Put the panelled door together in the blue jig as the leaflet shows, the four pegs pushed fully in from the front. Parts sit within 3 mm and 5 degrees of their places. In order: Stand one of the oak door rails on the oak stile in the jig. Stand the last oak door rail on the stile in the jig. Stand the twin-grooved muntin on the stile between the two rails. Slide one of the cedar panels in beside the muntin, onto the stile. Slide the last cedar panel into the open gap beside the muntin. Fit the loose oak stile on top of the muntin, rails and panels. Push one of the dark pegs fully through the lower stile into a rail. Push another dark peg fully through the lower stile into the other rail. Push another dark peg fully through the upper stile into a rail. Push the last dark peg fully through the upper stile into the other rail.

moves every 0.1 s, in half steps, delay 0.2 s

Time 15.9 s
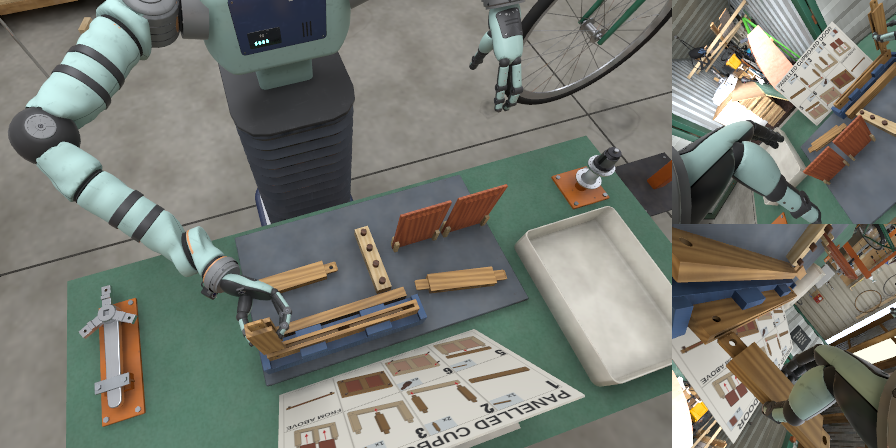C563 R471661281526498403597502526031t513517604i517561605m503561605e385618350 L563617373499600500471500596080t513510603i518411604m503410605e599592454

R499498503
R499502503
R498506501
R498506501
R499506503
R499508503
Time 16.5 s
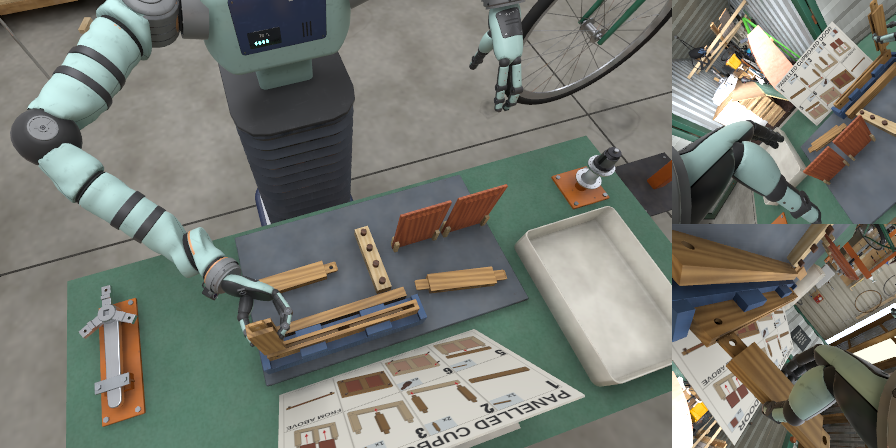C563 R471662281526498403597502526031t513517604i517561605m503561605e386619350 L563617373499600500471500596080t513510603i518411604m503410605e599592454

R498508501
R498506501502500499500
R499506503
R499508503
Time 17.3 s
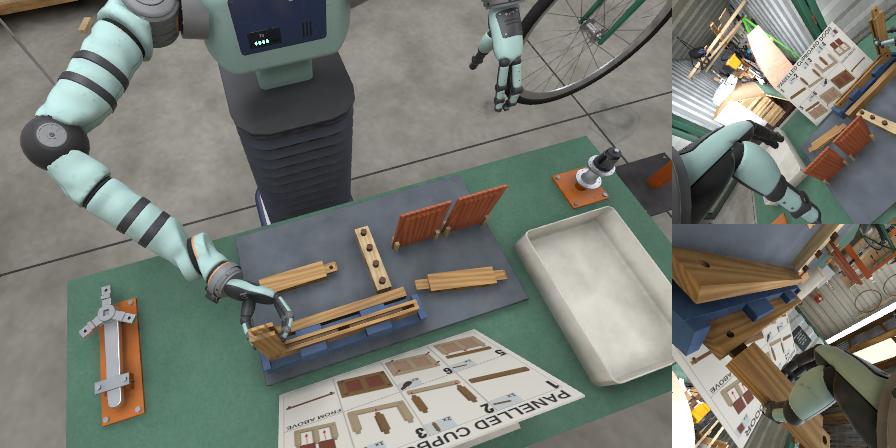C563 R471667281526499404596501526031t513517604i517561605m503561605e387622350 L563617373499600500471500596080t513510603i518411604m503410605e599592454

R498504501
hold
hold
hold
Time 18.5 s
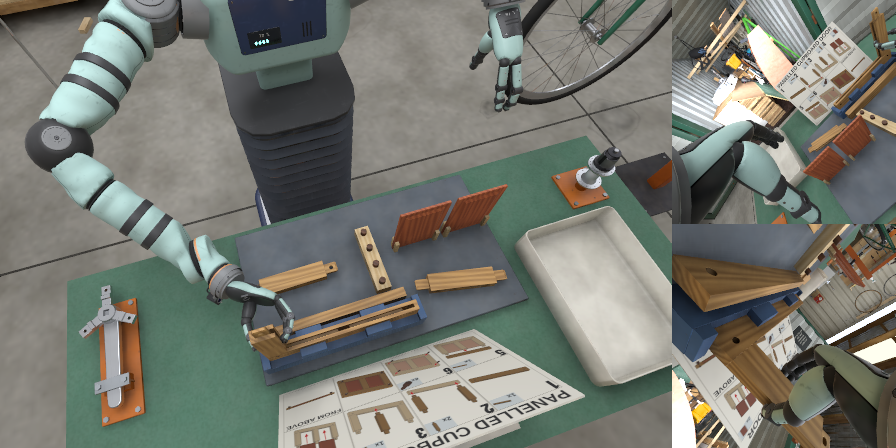C563 R471669280526499403597501526036t512514605i517563605m503563605e387624350 L563617373499600500471500596080t513510603i518411604m503410605e599592454

hold
Ri501502500
R498496504
R496496512
R493498523e491492501
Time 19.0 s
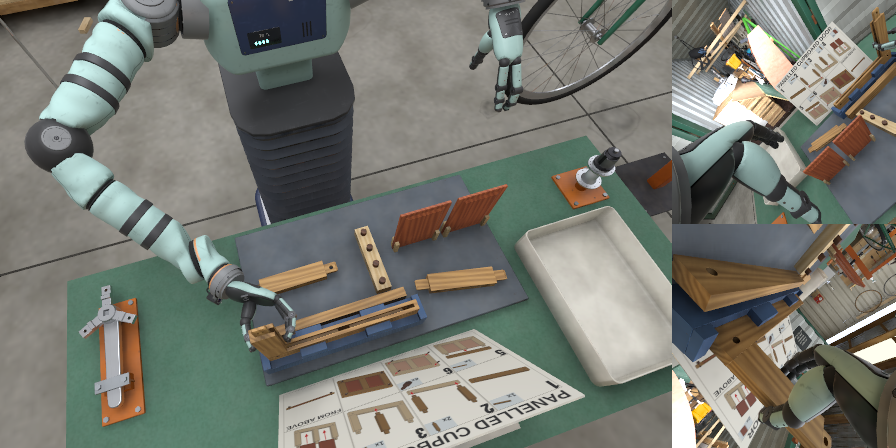C563 R471669280526499403597501526047t513510605i517569605m503569605e387624350 L563617373499600500471500596080t513510603i518411604m503410605e599592454

R490498534502500499500
R489500544505502497500t500501500i500499500
R493502542510508494500m500499500
R496506535515512491500
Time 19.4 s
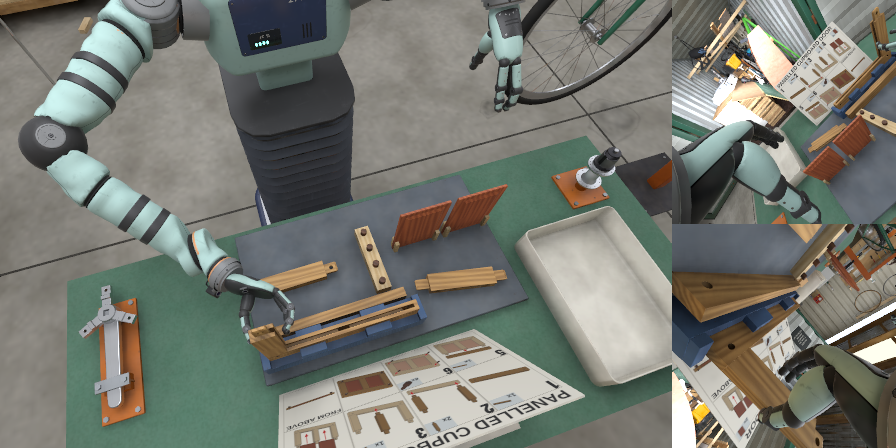C563 R470669285526499403597501526047t513509605i518569605m503569605e385622351 L563617373499600500471500596080t513510603i518411604m503410605e599593454

R501506528520516487500
R506506522525520487500
R507508519527520486500
R507510519524520485500
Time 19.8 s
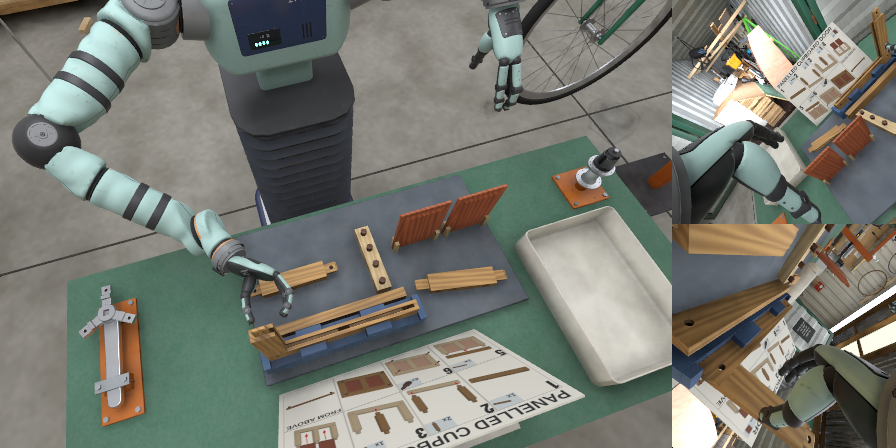C563 R469671293518509402598492517046t513510605i518568605m503568605e382624352 L563617373499600500471500596080t513510603i518411604m503410605e599593454

R505510520524520485500e512510497
R504508518527520486500
R504508518527520486500
R505510520525520487500
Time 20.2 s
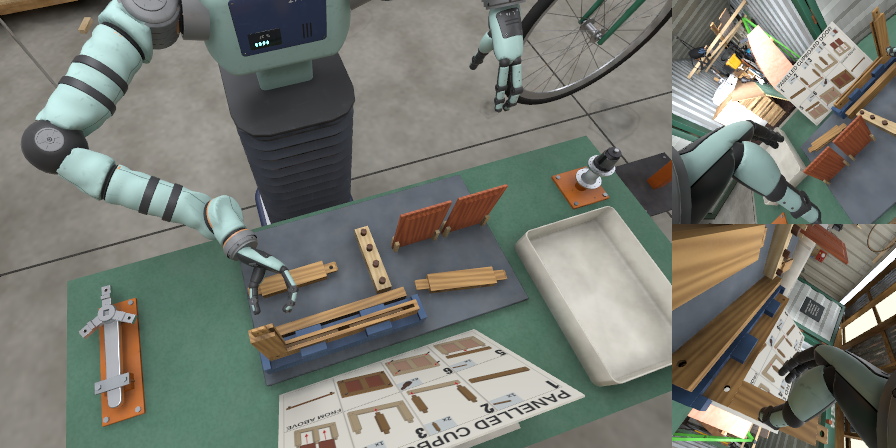C563 R470674297505527404598480499045t513510605i518568605m503568605e383626352 L563617373499600500471500596080t513510603i518411604m503410605e599592454

R504510518525520487500
R505508516526520484500
R505508516526522484500
R504508518525522487500
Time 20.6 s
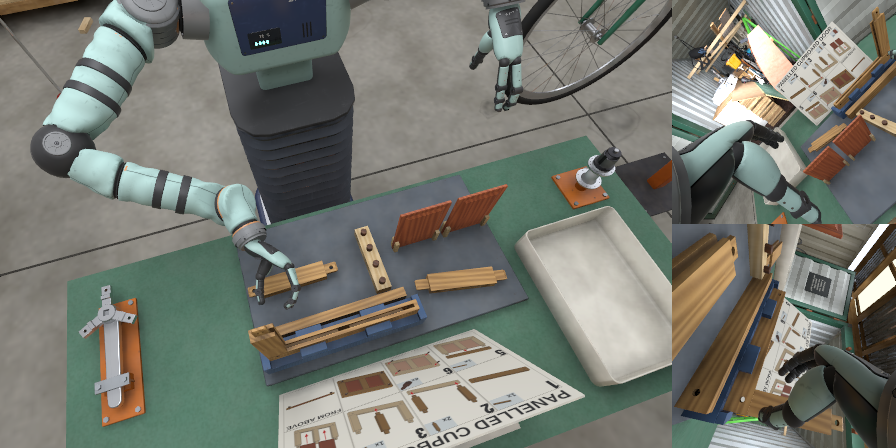C563 R471677301494546411594472479045t513510605i518568605m503568605e385629352 L563617373499600500471500596080t513510603i518411604m503410605e599592454

R504508518524520485500
R503508517524520485500e512508497
R503508517527520486500
R505508516527520486500
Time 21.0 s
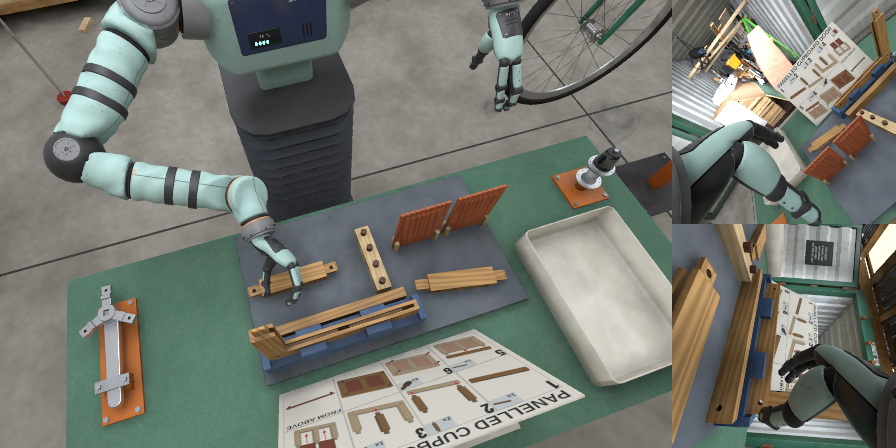C563 R472680304487564424585468458045t513510605i518568605m503568605e388633352 L563617373499600500471500596080t513510603i518411604m503410605e599592454

R502510515525520487500
R502510515524520485500
R503508517526520484500
R502508515527520486500
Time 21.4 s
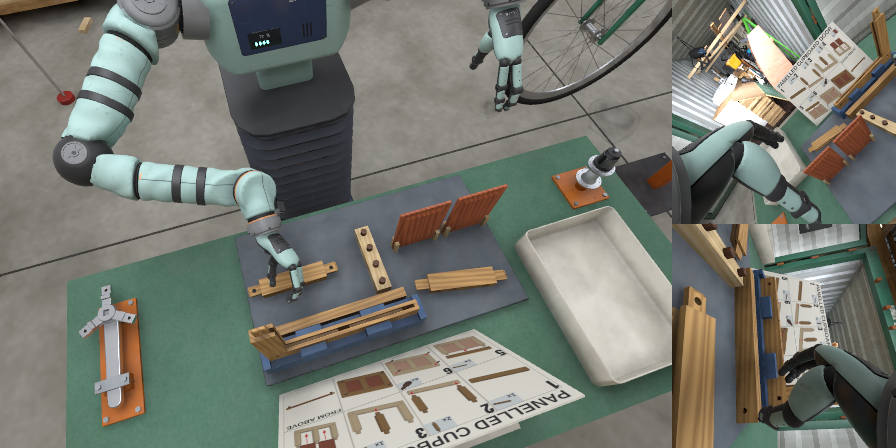C563 R473684308484579441574470440045t513510605i518568605m503568605e390635352 L563617373499600500471500596080t513510603i518411604m503410605e599592454

R502510515525520487500
R503510517524520485500
R502510515526520484500
R500512516527520486500e509504499
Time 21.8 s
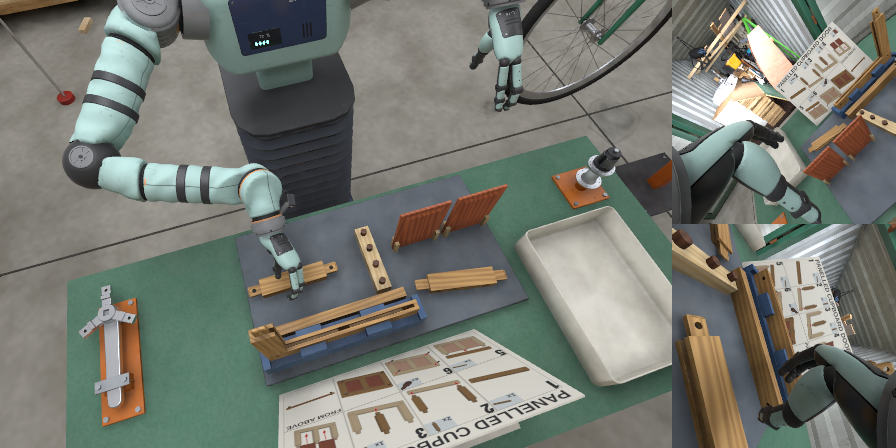C563 R474687312485590460560476424045t513510605i518568605m503568605e392638352 L563617373499600500471500596080t513510603i518411604m503410605e599592454

R500510516525520487500
R500510516524520485500
R501510513524520485500
R501510513523518488500
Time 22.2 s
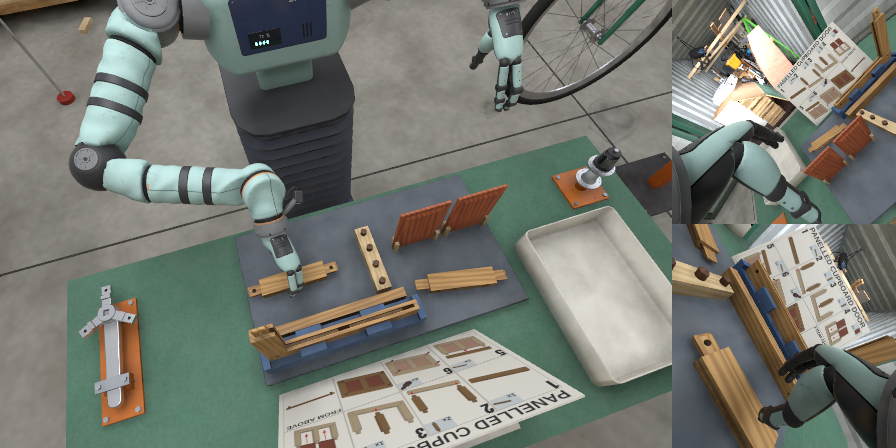C563 R475690316491598480545486412045t513510605i518568605m503568605e394640352 L563617373499600500471500596080t513510603i518411604m503410605e599592454

R500506512518514491500
R498502508510508494500
R498500504505504497500
hold
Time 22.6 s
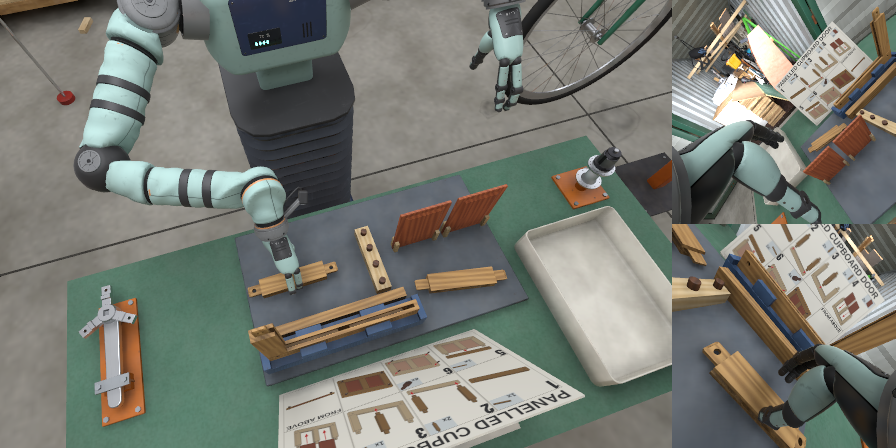C563 R475693319499600498531498405045t513510605i518568605m503568605e394642353 L563617373499600500471500596080t513510603i518411604m503410605e599592454

hold
R498508501
R498520501
R498528501
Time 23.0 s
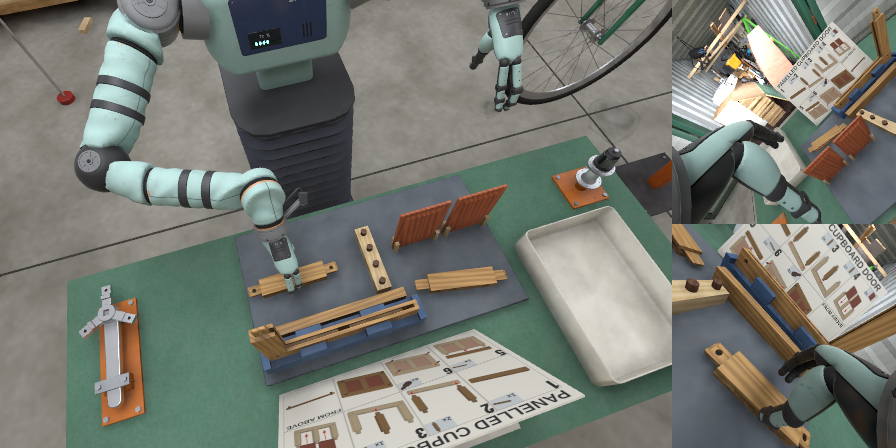C563 R475693320500600500530500405045t513510605i518568605m503568605e394642353 L563617373499600500471500596080t513510603i518411604m503410605e599592454

R498532501
R497526502
R498514501
R498504501
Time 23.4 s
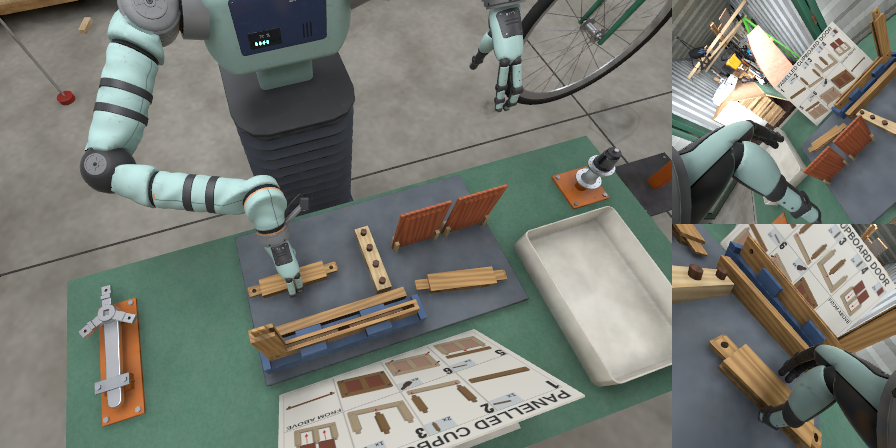C563 R475700319500600500530500405045t513510605i518568605m503568605e395646354 L563617373499600500471500596080t513510603i518411604m503410605e599592454

hold
hold
Rt500503500i500497500m500497500
Rt500505500i500495500m500495500
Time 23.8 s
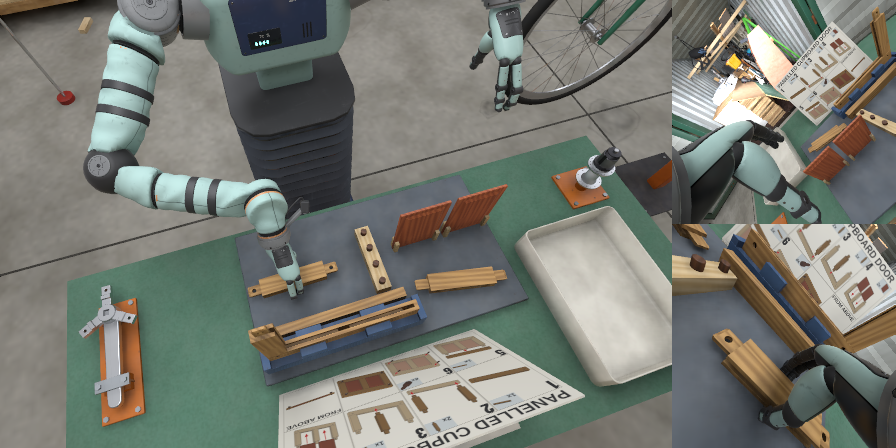C563 R475702319500600500530500405045t513510605i518568605m503568605e395647355 L563617373499600500471500596080t513510603i518411604m503410605e599592454

Ri500495500m500495500
Rt500505500i500495500m500495500
Rt500504500i500495500m500495500
Rt499500500i500498500m500499500
Rt500507499i500496499m500498499
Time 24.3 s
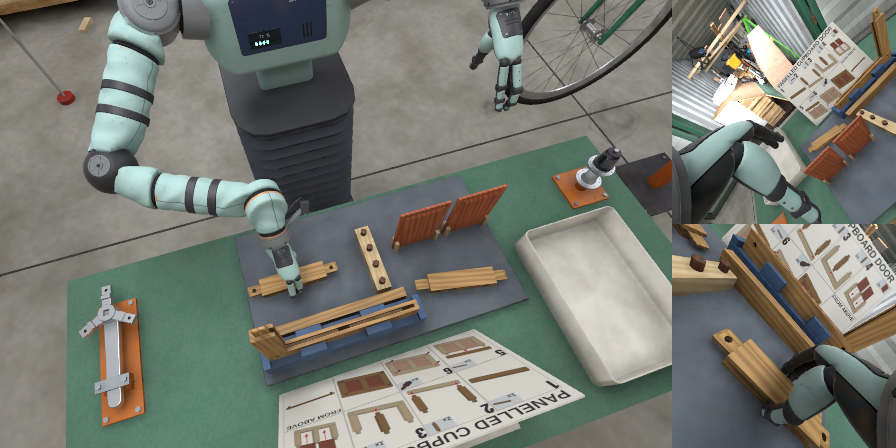C563 R475702319500600500530500405036t513515605i518563605m503563605e395647355 L563617373499600500471500596080t513510603i518411604m503410605e599592454

Rt501515497i500492498m501496498
Rt501521495i499489497m501494498
R498490501
R498480501t501520495i499487497m500492498
R498468501498498501500
R499460503t502519495
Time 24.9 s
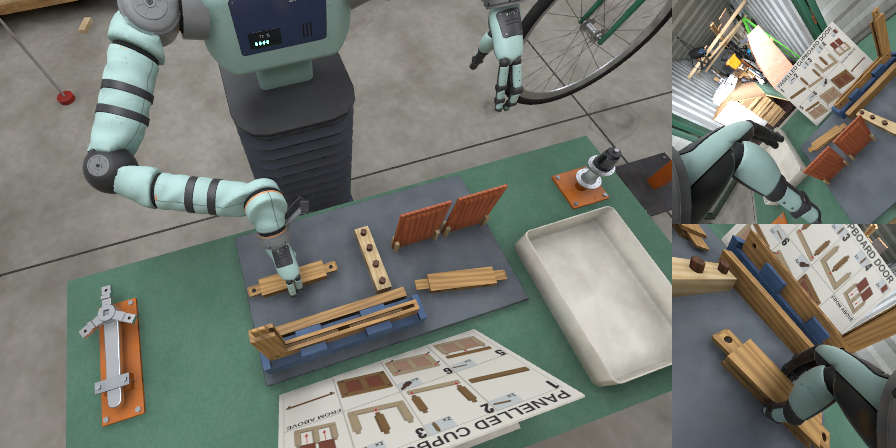C563 R475701319500600500530500405032t513517604i517561605m504562605e395647355 L563617373499600500471500596080t513510603i518411604m503410605e599592454

R499464503
R498474501
hold
R498494501
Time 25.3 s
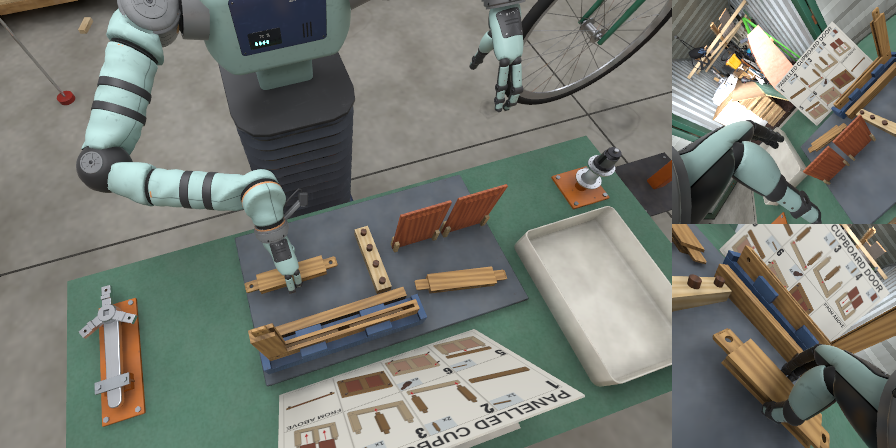C563 R475694319500600500531500405032t513517604i517561605m503561605e394643354 L563617373499600500471500596080t513510603i518411604m503410605e599592454

hold
hold
R503492501496498500500
R511486498490494504500e512490493
R521480496485488509500
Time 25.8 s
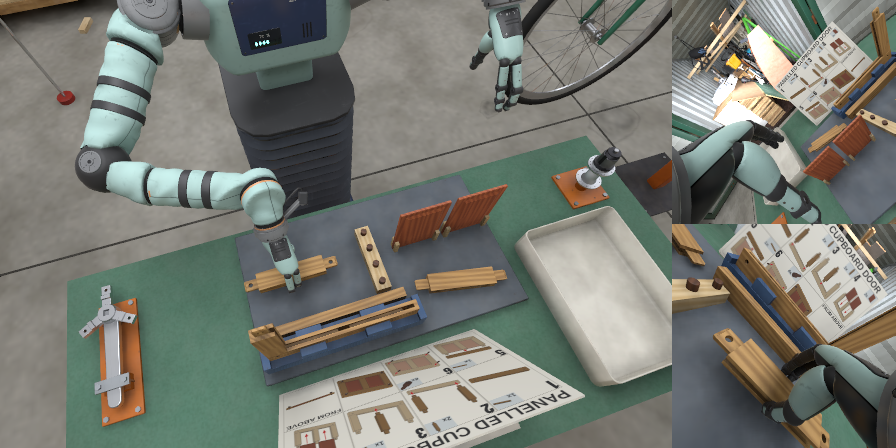C563 R475693319499600499531499405032t513517604i517561605m503561605e394643353 L563617373499600500471500596080t513510603i518411604m503410605e599592454

R529474494478482511500
R534472494475480513500
R535470495473480514500
R535468495473478514500
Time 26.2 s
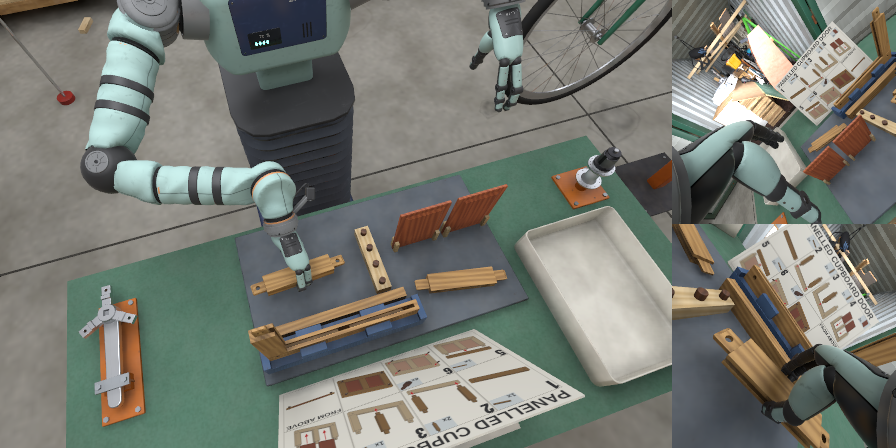C563 R481689317493599486541489409032t513517604i517561605m503561605e398641351 L563617373499600500471500596080t513510603i518411604m503410605e599592454

R534468494473478514500
R534470494473478514500
R534470494473478514500
R534472494475478513500
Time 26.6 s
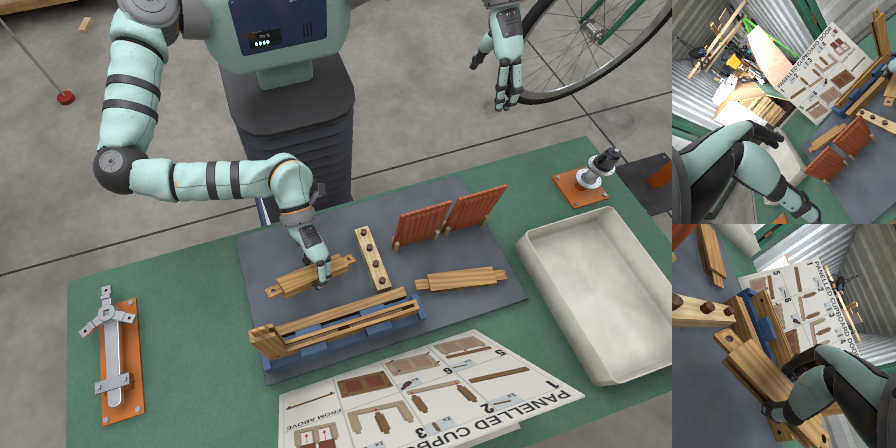C563 R489683315487592464557478421032t513517604i517561605m503561605e406639350 L563617373499600500471500596080t513510603i518411604m503410605e599592454

R533470492474478511500
R534470494472478512500e528476492
R534470494473480514500
R533470492473480514500
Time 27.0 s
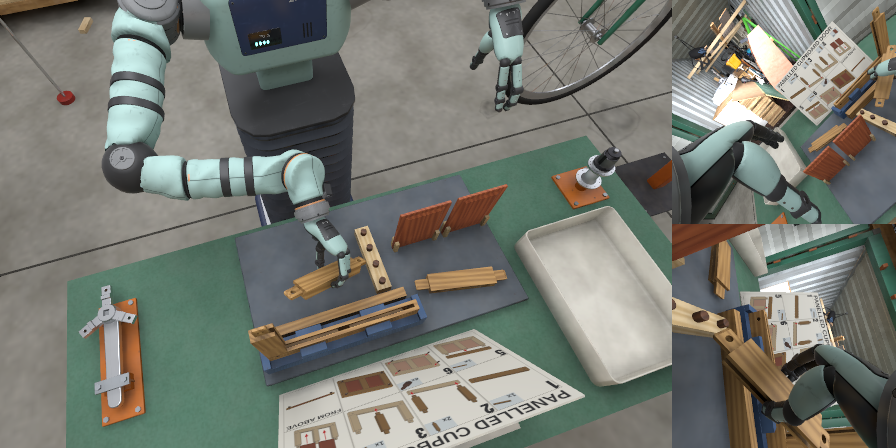C563 R497676312485582444572470437032t514517604i517561605m503561605e411635348 L563617373499600500471500596080t513510603i518411604m503410605e599592454

R534470494473478514500
R531470493473478514500
R531472493475478513500
R531472493475478513500
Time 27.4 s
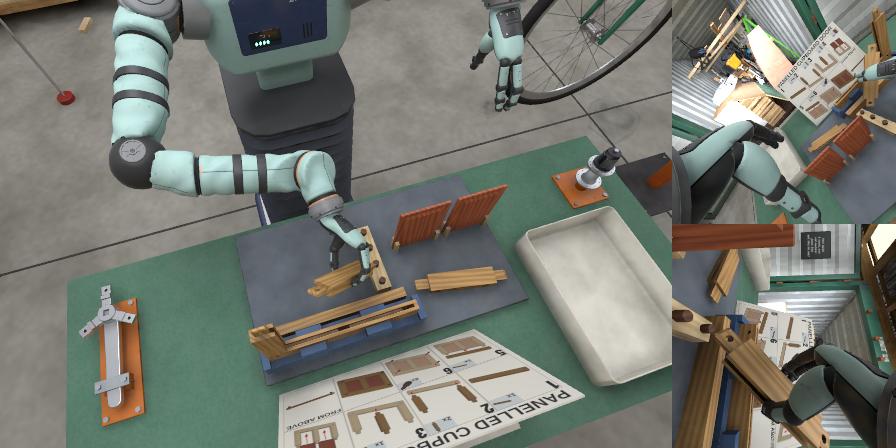C563 R505670310487566426584468457032t514517604i517561605m503561605e417630347 L563617373499600500471500596080t513510603i518411604m503410605e599592454

R531470490473478514500
R531470490473478514500
R531472493475478513500e522470498
R530472491472478512500e521470499
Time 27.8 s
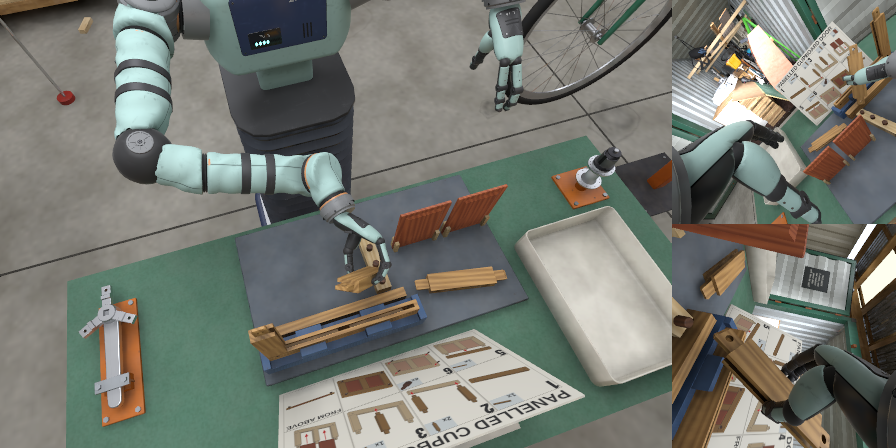C563 R513664307494549413593471478032t514517604i517561605m503561605e422625346 L563617373499600500471500596080t513510603i518411604m503410605e599592454

R530470491472478512500t500519495m500493498
R530470491475478513500
R530472491475480513500
R530476491473480514500
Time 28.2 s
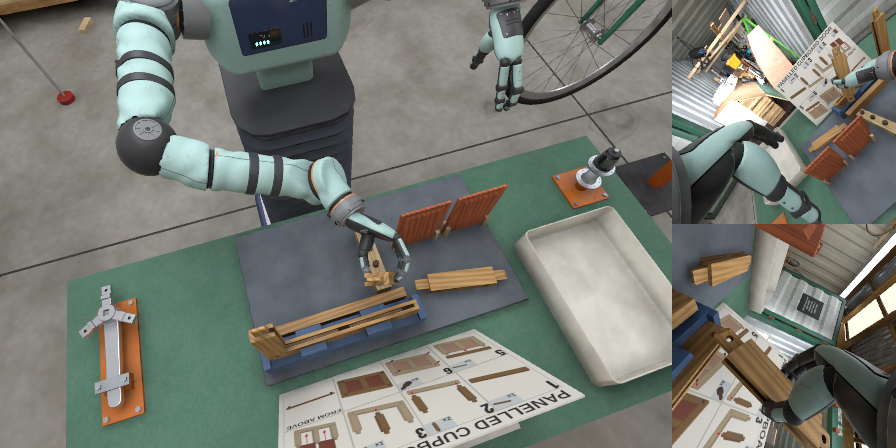C563 R520658304506530405598479499032t514517604i517561605m503561605e426619346 L563617373499600500471500596080t513510603i518411604m503410605e599592454

R530482488473478514500
R530494488475478513500
R527508491478480514500
R521516492481484511500
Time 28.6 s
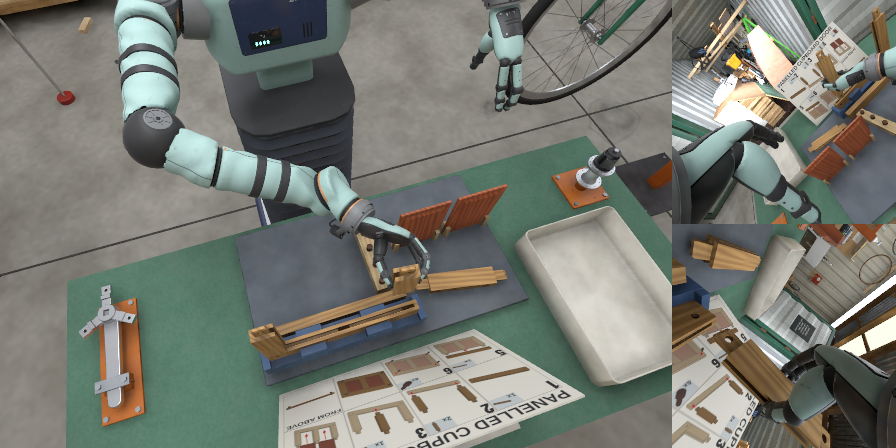C563 R527653302517514402598489516032t513517604i517561605m503561605e431615346 L563617373499600500471500596080t513510603i518411604m503410605e599592454

R514520496487488506500e520514506
R504516500494494501500e515512505
R501508502498498501500e507510503
R498502501
